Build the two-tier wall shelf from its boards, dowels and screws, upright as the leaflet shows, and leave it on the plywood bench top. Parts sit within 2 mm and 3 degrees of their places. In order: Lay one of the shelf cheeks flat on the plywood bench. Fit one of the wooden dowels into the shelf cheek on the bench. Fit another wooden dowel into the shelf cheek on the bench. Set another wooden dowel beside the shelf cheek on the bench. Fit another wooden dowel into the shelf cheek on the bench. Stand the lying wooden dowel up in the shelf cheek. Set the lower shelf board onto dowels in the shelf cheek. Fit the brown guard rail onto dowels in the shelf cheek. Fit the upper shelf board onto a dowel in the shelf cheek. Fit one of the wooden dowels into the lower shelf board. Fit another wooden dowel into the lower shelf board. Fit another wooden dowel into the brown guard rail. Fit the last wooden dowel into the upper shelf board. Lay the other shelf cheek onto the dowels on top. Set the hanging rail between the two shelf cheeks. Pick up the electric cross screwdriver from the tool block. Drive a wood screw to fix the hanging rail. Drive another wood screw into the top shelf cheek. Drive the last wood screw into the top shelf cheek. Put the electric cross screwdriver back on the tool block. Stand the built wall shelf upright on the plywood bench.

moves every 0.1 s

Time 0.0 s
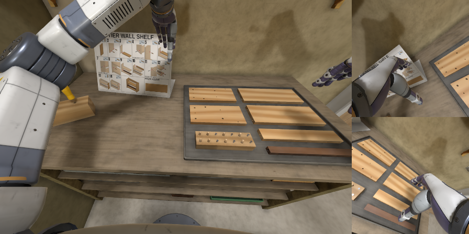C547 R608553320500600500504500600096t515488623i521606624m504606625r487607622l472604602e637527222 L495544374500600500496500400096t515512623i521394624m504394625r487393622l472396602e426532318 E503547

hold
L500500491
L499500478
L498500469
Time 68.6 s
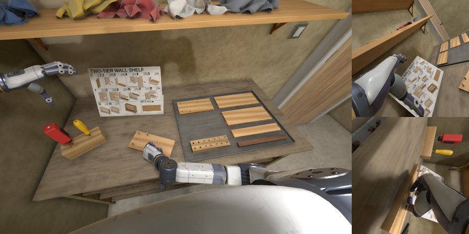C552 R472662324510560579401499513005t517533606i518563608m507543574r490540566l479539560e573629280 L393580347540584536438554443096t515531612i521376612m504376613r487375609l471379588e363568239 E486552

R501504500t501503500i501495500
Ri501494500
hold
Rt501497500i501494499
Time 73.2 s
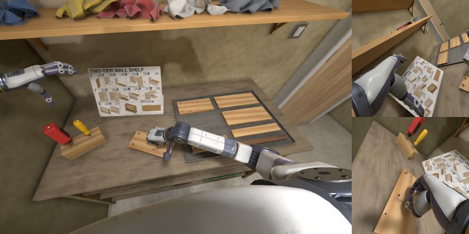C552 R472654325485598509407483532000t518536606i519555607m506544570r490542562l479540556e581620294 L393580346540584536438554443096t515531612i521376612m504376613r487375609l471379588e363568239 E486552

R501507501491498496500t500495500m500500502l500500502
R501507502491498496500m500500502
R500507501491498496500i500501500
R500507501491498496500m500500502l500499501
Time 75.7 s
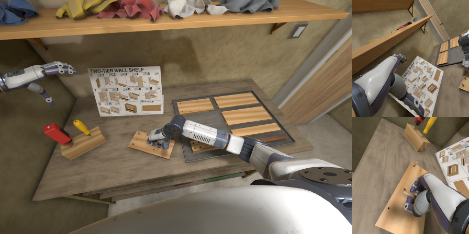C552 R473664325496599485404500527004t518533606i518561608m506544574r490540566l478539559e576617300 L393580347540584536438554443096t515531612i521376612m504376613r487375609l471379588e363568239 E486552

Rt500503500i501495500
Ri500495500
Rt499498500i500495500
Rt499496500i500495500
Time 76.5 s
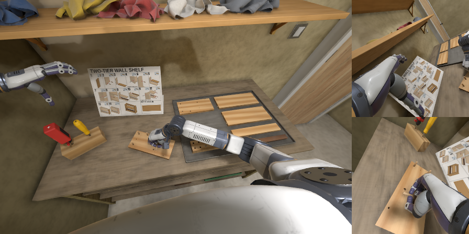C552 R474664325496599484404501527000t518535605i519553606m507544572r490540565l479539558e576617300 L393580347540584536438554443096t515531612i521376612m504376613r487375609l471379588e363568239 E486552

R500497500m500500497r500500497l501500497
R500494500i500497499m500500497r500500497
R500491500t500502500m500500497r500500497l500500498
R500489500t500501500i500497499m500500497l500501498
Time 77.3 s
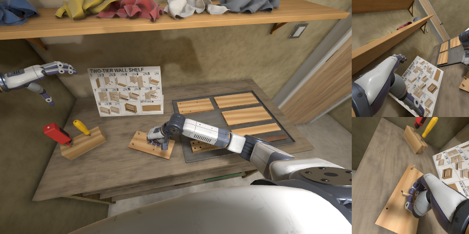C552 R474657325499600495404501527000t517535606i519553608m507544567r490541560l479540554e577616301 L393580346540584536438554443096t515531612i521376612m504376613r487375609l471379588e363568238 E486552

R497493495519500494500
R497493496519501494500
R497493496519501494500
R497494496519500494500
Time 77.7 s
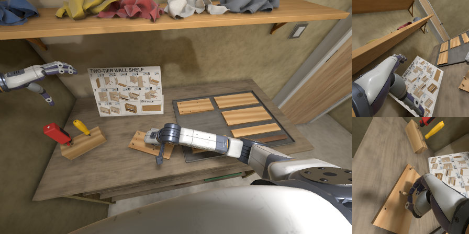C552 R473654324507597522404501528000t517535606i519553608m507544567r490541560l479540554e574618300 L393580346540584536438554443096t515531612i521376612m504376613r487375609l471379588e363568239 E486552

R497494496519500494500
R498495496518501494500
R498495496518500494500
R498496496519500494500
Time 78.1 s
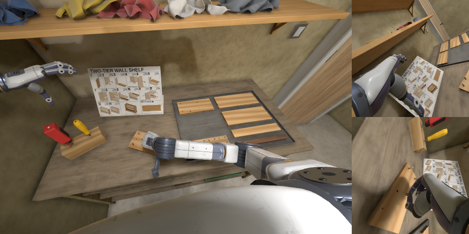C552 R472652324515587546404501529000t517535606i519553608m507544567r490541560l479540554e570621297 L393580346540584536438554443096t515531612i521376612m504376613r487375609l471379588e363568239 E486552

R498497496519500494500
R497499496519501494500
R498501497519501494500
R498502497519500494500
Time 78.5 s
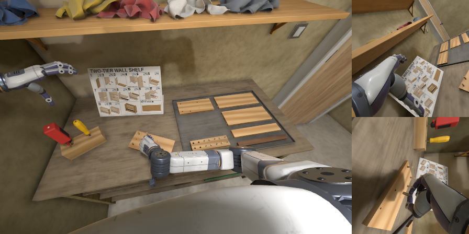C552 R472651323522570568405501530000t517535606i519553608m507544567r490541560l479540554e566623294 L393580346540584536438554443096t515531612i521376612m504376613r487375609l471379588e363568239 E486552

R498503497519500494500
R497503497519500495500e490503497
R498504497519500494500
R498503498519500494500
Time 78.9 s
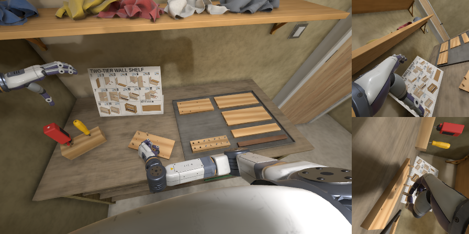C552 R471651322527547584405501530000t517535606i519553608m507544567r490541560l479540554e562625293 L393580346540584536438554443096t515531612i521376612m504376613r487375609l471379588e363568238 E486552

R498503498519501494500
R498505498519501494500
R498507498519501494500
R499509499515500496500
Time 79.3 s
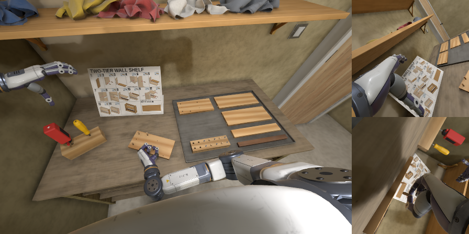C552 R470652322531521593405500531000t517535606i519553608m507544567r490541560l479540554e557627290 L393580346540584536438554443096t515531612i521376612m504376613r487375609l471379588e363568239 E486552

R500511499508500498500
R500510500
R500506500
hold
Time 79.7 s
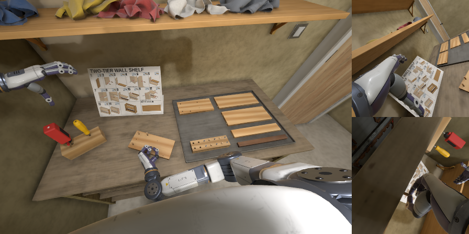C552 R470655322531516594405500531000t517535606i519553608m507544567r490541560l479540554e556628289 L393580346540584536438554443096t515531612i521376612m504376613r487375609l471379588e363568238 E486552

hold
hold
L510502503498500503500
L521505506496500506500
L535508511495501509500
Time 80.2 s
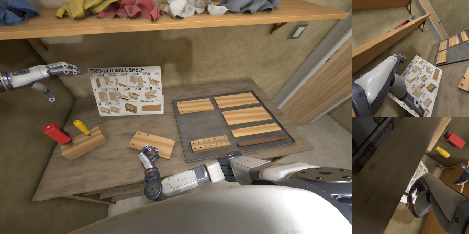C552 R470655322531517594405500531000t517535606i519553608m507544567r490541560l479540554e556628289 L397581348537587534436550442096t515531612i521376612m504376613r487375609l471379588e363567240 E486552

L545510514493501511500
L549511515493501512500
L550511515493501512500e509491531
L548511514495501510500e511492532
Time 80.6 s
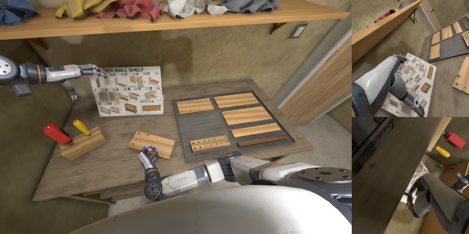C552 R470655322531517594405500531000t517535606i519553608m507544567r490541560l479540554e556628289 L416586353522595524428532439096t515531612i521377612m504376613r487375609l471379588e366566252 E486552

L548510514496500509500
L549512514497501508500
L548511514497501506500
L548512514497501505500
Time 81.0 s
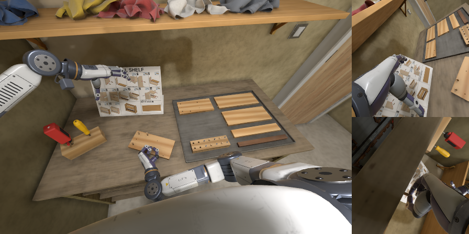C552 R470655322531517594405500531000t517535606i519553608m507544567r490541560l479540554e556628289 L435590359511598518424520438096t515531612i521377612m504376613r487375609l471379588e373564266 E486552

L548512514497502504500
L548511515497503504500e527497535
L547511515495503504500e530494535
L547511515493503504500
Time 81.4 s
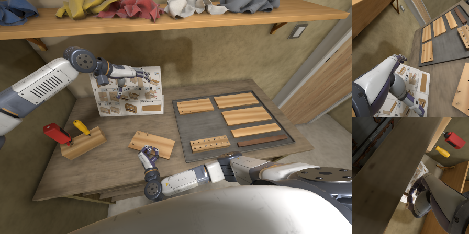C552 R470655322531517594405500531000t517535606i519553608m507544567r490541560l479540554e556628289 L455595365506599512421512440096t515531612i521377612m504376613r487375609l471379588e384563281 E486552

L546511515492504505500
L539509513493504504500
L529506509494503503500
L514503504
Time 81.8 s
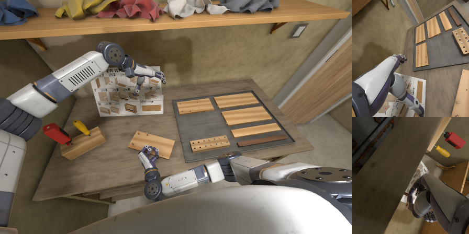C552 R470655322531517594405500531000t517535606i519553608m507544567r490541560l479540554e556628289 L471599370501600501418501443096t515531612i521377612m504376613r487375609l471379588e399562293 E486552

L504501500499501501500
hold
hold
hold
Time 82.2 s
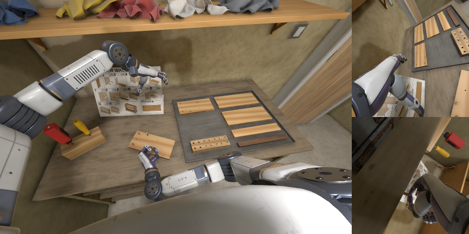C552 R470655322531517594405500531000t517535606i519553608m507544567r490541560l479540554e556628289 L472599370500600500417500444096t515531612i521377612m504376613r487375609l471379588e401562295 E486552

R500500501501500502500
R500501501502500504500
R500501500502500505500
R500501500502500504500
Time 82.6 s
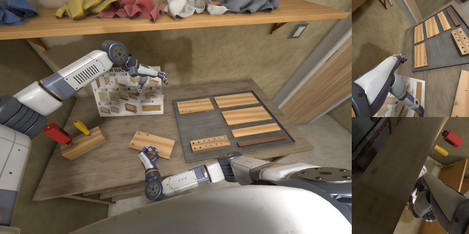C552 R470656322530516594405495531000t517535606i519553608m507544567r490541560l479540554e556628289 L472599370500600500417500444096t515531612i521377612m504376613r487375609l471379588e401562295 E486552

R500501500501500503500
hold
R500500500
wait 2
R499500500
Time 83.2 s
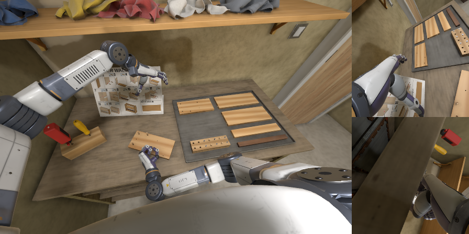C552 R470656322530516594405492531000t517535606i519553608m507544567r490541560l479540554e556628288 L472599370500600500417500444096t515531612i521377612m504376613r487375609l471379588e401562295 E486552

R499501500
R499502500
R500503500e498499503
R500504500
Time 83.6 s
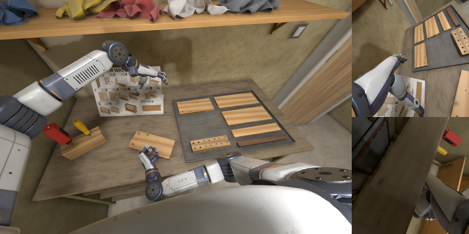C552 R470657322530516594405492531000t517535606i519553608m507544567r490541560l479540554e556628289 L472599370500600500417500444096t515531612i521377612m504376613r487375609l471379588e401562295 E486552

R500504500
R499503500
hold
R500501500
L500500501
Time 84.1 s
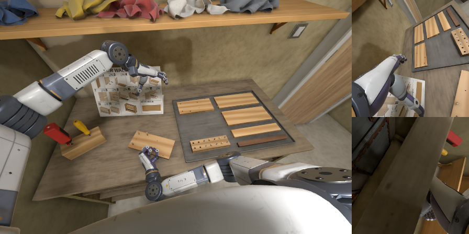C552 R470658322530516594405492531000t517535606i519553608m507544567r490541560l479540554e555628289 L472599370500600500417500444096t515531612i521377612m504376613r487375609l471379588e401562295 E486552

hold
R500501500
R500502500
hold
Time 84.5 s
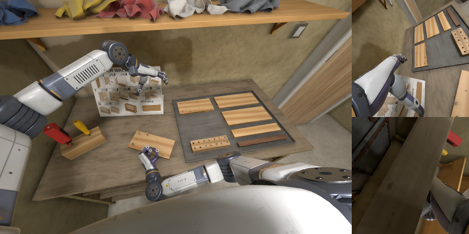C552 R470658322530516594405492531000t517535606i519553608m507544567r490541560l479540554e555628289 L472599370500600500417500444096t515531612i521377612m504376613r487375609l471379588e401562295 E486552

R500502501
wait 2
Ri501497498
Rt501502500r500501499
R500500500m500500499 L498500500500500499500
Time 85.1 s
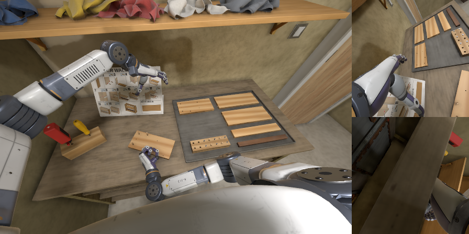C552 R470658322530516594405492531000t517535606i519553608m507544567r490541560l479540554e555628289 L472599370500600500417500444096t515531612i521377612m504376613r487375609l471379588e401562295 E486552

Rt500501500i500499500m500500499r499500500 L490496498501499496500
R500499500t500499500i500501500m500500501r500499501 L478491495503498493500
R500497500t500496500i499503500m500500501 L464486491504497489500
R499493500t500494500i499505499 L454482487506497485500e459511464
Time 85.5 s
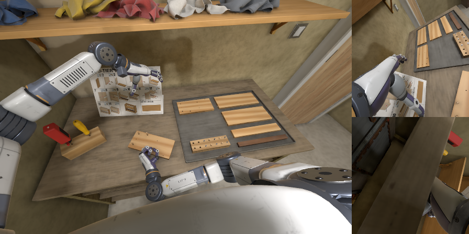C552 R470658322530516594405492531000t517534606i519554608m507544568r490541560l479540554e555628288 L464596368509600504419510442096t515531612i521377612m504376613r487375609l471379588e392564288 E486552

R499485500t499485501i497519499m500500503r500500502l500500502 L449480486507497483500e458511458
R500475501t497481509i496528508m500500502r500499503l500499504 L449481486509497484500
R505463503499501500500t498477516i496532518m500499505l500499504 L450482486510497486500
R511456507497503500500t499470515i499531515r500500502 L451482485510498488500
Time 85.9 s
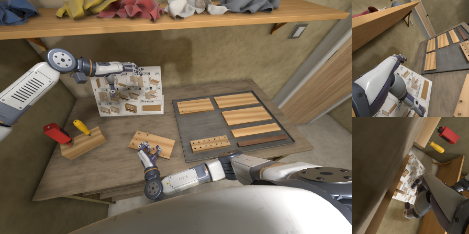C552 R470648323530517594405492532035t515513616i514584618m507544571r491540563l479539558e557627291 L444588363530594517426535442096t515531612i521377612m504376613r487375609l471379588e377570271 E486552

R524464515494508501500t503474507m499500503r500500502e514493511 L451481485510499490500
R535479524491512502500t500485500i501510499l500500501e520492510 L454483485510499492500
R543490529489514503500t500495499m500500501r500500502e525493507 L461486488508499495500
R545495530488515503500e526493504 L472490491506499496500
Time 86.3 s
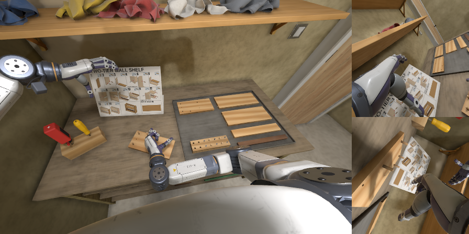C552 R484638331542529586411495546070t515489623i515605624m506544574r491540565l478539559e566623295 L426580357540586531432551447096t515531612i521377612m504376613r487375609l471379588e369573256 E486552

R546498530488515504500t500499500e527493503 L486494496
R546498530487514505500e528491503
R546499530487514505500e529490502
R546498529488514506500e528488502
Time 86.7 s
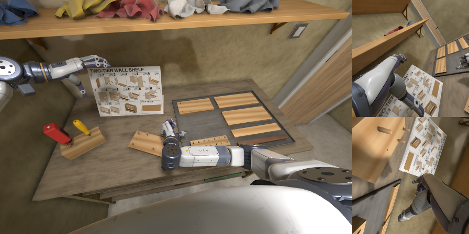C552 R503638343556546569422499563072t515488623i515605624m506543574r491540566l478539559e577620296 L422578356542584533434554448096t515531612i521377612m504376613r487375609l471379588e368573253 E486552

R548499529489514507500e530487501
R548499528489513508500e531486500
R548500527489513508500e531484499
R549500527489512509500
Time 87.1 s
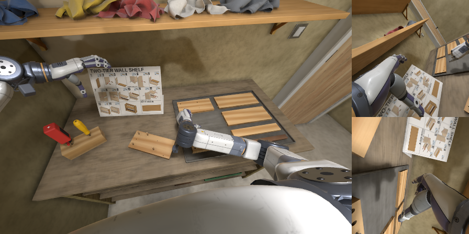C552 R523638354561562548436503577072t515488623i515605624m506543574r491540566l478539559e590614296 L422579356542584533434554448096t515531612i521377612m504376613r487375609l471379588e368573253 E486552

R550501526489512510500
R551501525489512511500
R551502522490511511500
R552501521491511511500
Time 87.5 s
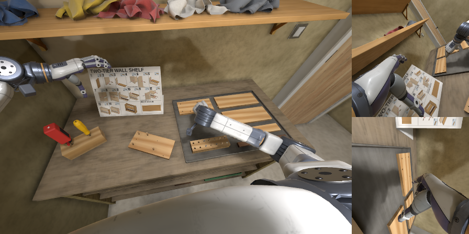C552 R544639363557577527449508586072t515488623i515605624m506543574r491540566l478539559e603606293 L422579356542584533434554448096t515531612i521377612m504376613r487375609l471379588e368573253 E486552

R553502520492511512500
R553502518492511513500
R554503516493510513500e530473488
R556503515494510513500e529471487
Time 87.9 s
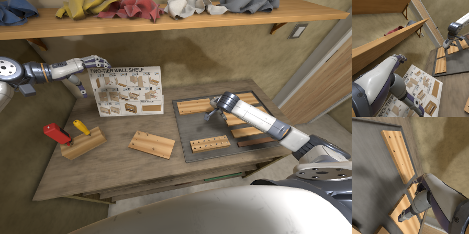C552 R566641370545589509461510592072t515488623i515606624m506543574r491540566l478539559e615596289 L422579356542584533434554448096t515531612i521377612m504376613r487375609l471379588e368573253 E486552

R555504512494509514500
R556504511495509514500
R556504509496509514500
R556504507497508514500
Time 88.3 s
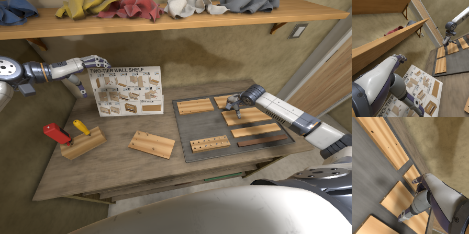C552 R588643375527596497472511595072t515488623i515606624m506543574r491540566l478539559e625585283 L422579356542584533434554448096t515531612i521377612m504376613r487375609l471379588e368573253 E486552

R556504505498508515500
R555505504498508515500
R548509503499507513500
R538514502499505510500
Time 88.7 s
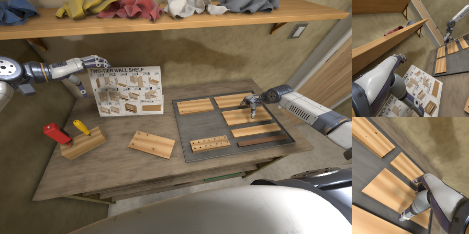C552 R610645377506600493480508598072t515488623i515606624m506543574r491540566l478539559e630577279 L422579356542584533434554448096t515531612i521377612m504376613r487375609l471379588e368573253 E486552

R522521501
R508524500500501502500
R500517500
hold
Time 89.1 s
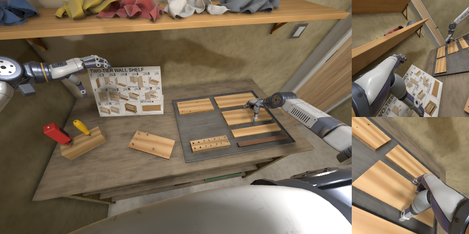C552 R615653377501600492482508598072t515488623i515606624m506543574r491540566l478539559e628582278 L422579356542585533434553448096t515531612i521377612m504376613r487375609l471379588e368573253 E486552

hold
hold
Rt500499500i501502500m500500501
Rt500494497i502508496m499503512r499500504l501500501
Rt499486493i504517491m498527535r498509528l501500515
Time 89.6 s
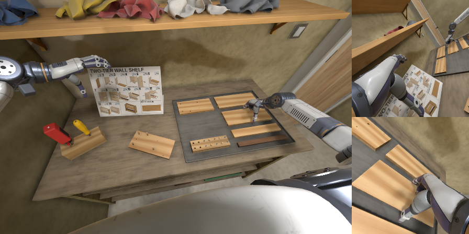C552 R615653377501600492482508598075t515485622i516607623m506543578r490540567l479539560e628582278 L422579356542585533434553448096t515531612i521377612m504376613r487375609l471379588e368573253 E486552

Rt499481487i505522485m497565537r494544547l497521541
Rt501483486i504519486m499578519r495581535l490560539
Ri502511489m500555500r499578509l490582507
Rt500496495i501504495m500528492r502542493l493560487
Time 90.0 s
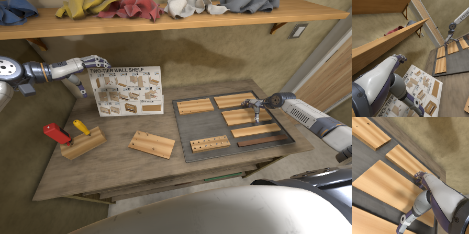C552 R615653377501600492482508598096t516465608i521629608m504620613r485613613l470595604e628582278 L422579356542584533434553448096t515531612i521377612m504376613r487375609l471379588e368573253 E486552

Rr502518491l499529481
Rl501509491
R500504500t500499500m500502499r500505497l501504495
R500511500
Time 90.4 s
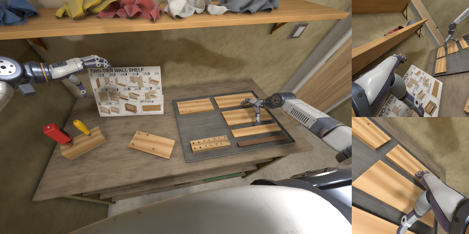C552 R615654377501600492482508598096t515464606i521630607m504630608r487630605l470624584e628582279 L422579356542584533434553448096t515531612i521377612m504376613r487375609l471379588e368573253 E486552

R500516500
R500515500
R500513499
R500511499
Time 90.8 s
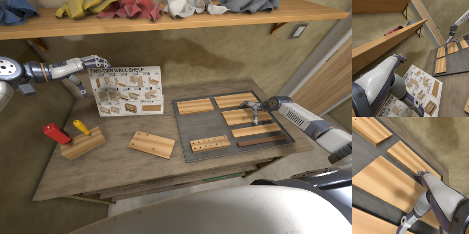C552 R615660377501600492482508598096t515463606i521630607m504630608r487631604l469625583e626586279 L422579356542585533434553448096t515531612i521377612m504376613r487375609l471379588e368573253 E486552

R500509499
R500505500
hold
hold
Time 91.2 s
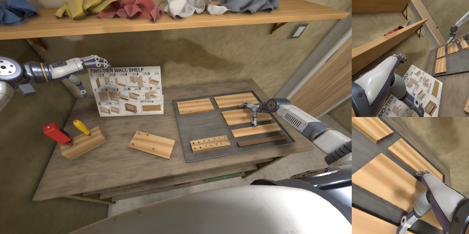C552 R615662377501600492482508598096t515463606i521630607m504630608r487631604l469625583e626587279 L422579356542584533434553448096t515531612i521377612m504376613r487375609l471379588e368573253 E486552

hold
Rt500508507i500488510m500488510r500488510l502491510
Rt500512510
R500500500501500500500i500487509m500487509r500488509l502492509
Rt500508505i500494504m500487508r500488508l501490508
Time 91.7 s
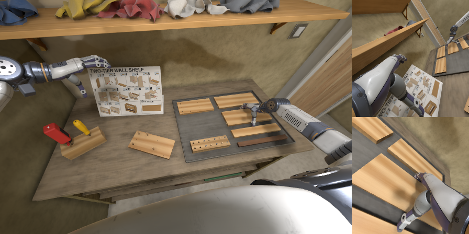C552 R615662377501600493482507598096t515474615i521619616m504619618r487619614l471616593e626587279 L422579356542584533434553448096t515531612i521377612m504376613r487375609l471379588e368573253 E486552

R500501499501500500500t500505503i500502499m500502499r500488507l501489509
R501502499501500500500t500504502i500504497m500504497r500488505l500489508
R501503499502500500500t500504502r500502498l500488507
R500502500t500506503l500491505
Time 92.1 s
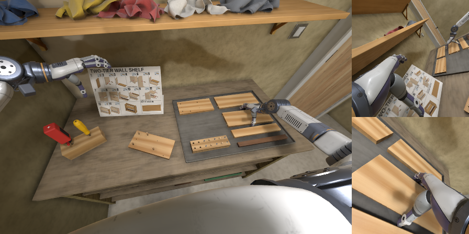C552 R615663377501600495482505598096t515480619i521620615m504620617r487608620l472602604e626587278 L422579356542584533434554448096t515531612i521377612m504376613r487375609l471379588e368573253 E486552

R500502500502500500500t500508505l500496502
R500501500t500508504i500501500l500497502
Rt500505502m500499500r500502499l500499500
Rt501522504i500490504m500493502r500499501l500515490
